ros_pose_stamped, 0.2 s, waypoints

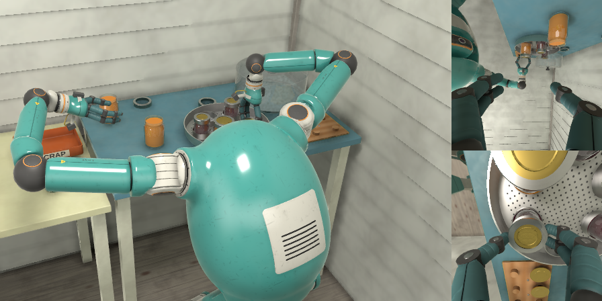R 389 -299 94, 1 0 -100, 99 -15 1, 54, tips 0 -35 145, 12 36 146, -12 36 146. L 465 211 248, -9 -93 -34, 100 -10 0, 77, tips 0 48 145, 12 -46 146, -12 -47 146. Base. Camera -896 763 1058, 67 -50 -55, -57 -82 5
right_pose: {position: {x: 0.3889, y: -0.2994, z: 0.0940}, orientation: {x: 0.757, y: 0.653, z: 0.005, w: 0.004}}
right_gripper: {position: 0.0536}
right_thumb: {thumb_x: 0.0000, thumb_y: -0.0347, thumb_z: 0.1447}
right_index: {index_x: 0.0115, index_y: 0.0363, index_z: 0.1462}
right_middle: {middle_x: -0.0115, middle_y: 0.0358, middle_z: 0.1463}
left_pose: {position: {x: 0.4652, y: 0.2110, z: 0.2482}, orientation: {x: 0.607, y: 0.551, z: -0.426, w: 0.384}}
left_gripper: {position: 0.0771}
left_thumb: {thumb_x: 0.0000, thumb_y: 0.0479, thumb_z: 0.1450}
left_index: {index_x: 0.0115, index_y: -0.0459, index_z: 0.1461}
left_middle: {middle_x: -0.0115, middle_y: -0.0466, middle_z: 0.1465}
base: {forward: 0.0000, left: 0.0000, turn_left: 0.000}

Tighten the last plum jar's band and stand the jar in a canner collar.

right_pose: {position: {x: 0.3887, y: -0.2989, z: 0.0878}, orientation: {x: 0.757, y: 0.653, z: 0.006, w: 0.004}}
right_gripper: {position: 0.0391}
right_thumb: {thumb_x: 0.0000, thumb_y: 0.0004, thumb_z: 0.1321}
right_index: {index_x: 0.0115, index_y: 0.0062, index_z: 0.1381}
right_middle: {middle_x: -0.0115, middle_y: 0.0080, middle_z: 0.1393}
left_gripper: {position: 0.0778}
left_thumb: {thumb_x: 0.0000, thumb_y: 0.0486, thumb_z: 0.1453}
left_index: {index_x: 0.0115, index_y: -0.0462, index_z: 0.1461}
left_middle: {middle_x: -0.0115, middle_y: -0.0475, middle_z: 0.1463}
base: {forward: 0.0001, left: 0.0000, turn_left: 0.000}
